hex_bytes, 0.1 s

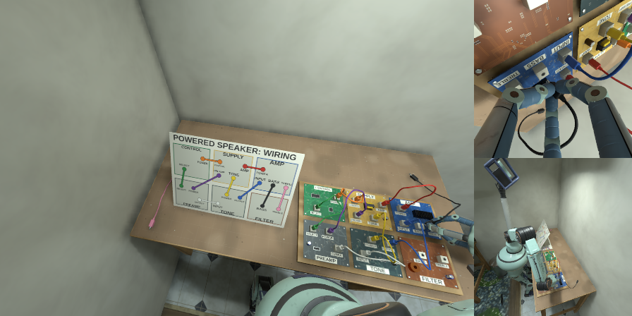R 645 672 166, -33 76 55, -39 -65 66, 4, tips 0 -6 144, 11 5 145, -12 5 146. Base. Camera 754, 0 84 54, 100 0 0

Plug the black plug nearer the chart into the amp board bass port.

800800800800800800FB0800800800800800800800800800800800800
